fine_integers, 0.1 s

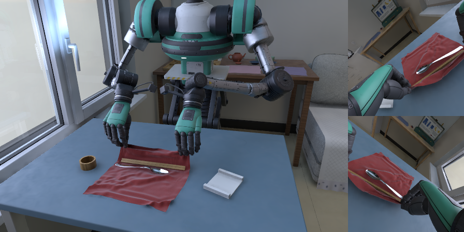R 503 -135 63, -1 3 -100, 100 0 -1, 0, tips 15 41 125, 21 51 126, 4 50 126, -13 47 122, -28 49 109. L 503 71 62, 0 -1 -100, -100 -1 0, 0, tips 14 -40 126, 21 -51 126, 4 -49 125, -13 -47 122, -28 -49 109. Base. Camera 1180 264 478, -88 -29 -39, -30 95 -3
50345,-13453,6278,-21994,-22030,-295,0,1478,4094,12532,2138,5132,12596,434,4966,12562,-1250,4733,12195,-2768,4877,10923,50261,7130,6171,22249,-22099,98,0,1428,-3969,12552,2052,-5107,12584,415,-4850,12544,-1278,-4726,12188,-2764,-4898,10908,0,0,0

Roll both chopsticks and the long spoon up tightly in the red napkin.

52465,-13466,6742,-21992,-22031,-294,33,1792,6639,11488,1960,3754,12037,454,4373,12270,-1248,4750,12191,-2755,4906,10921,52387,7216,6635,22246,-22103,111,0,1769,-6594,11473,1950,-3735,12033,468,-4232,12233,-1279,-4789,12190,-2744,-4982,10904,6,-9,-1
